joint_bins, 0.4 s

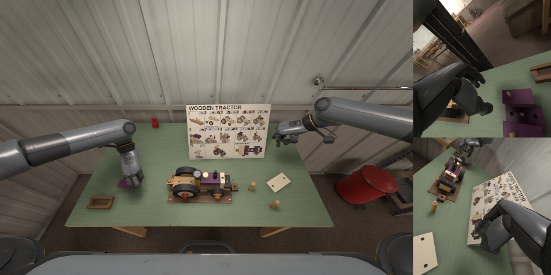R joints 61 90 -78 103 129 -46 -64, 523 -322 1013, 0 0 -100, 34 94 0, 0, tips 24 44 81, 23 47 124, 6 44 75, -13 40 67. L joints 47 75 -68 105 111 -88 -120, 397 309 934, -2 2 -100, 91 42 -1, 52, tips 17 -12 124, 27 -81 125, 6 -81 125, -13 -40 67. Torso joints 777. Base. Head 0 50. Camera 127 0 1527, 64 0 -77, 0 -100 0

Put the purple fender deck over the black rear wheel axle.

128 128 128 128 128 128 128 0 128 128 128 128 128 128 128 128 128 128 128 128 127 127 122 125 104 109 77 140 128 128 128 128 128 128 128 128 128 128 128 128 128 128 128 128 128 128
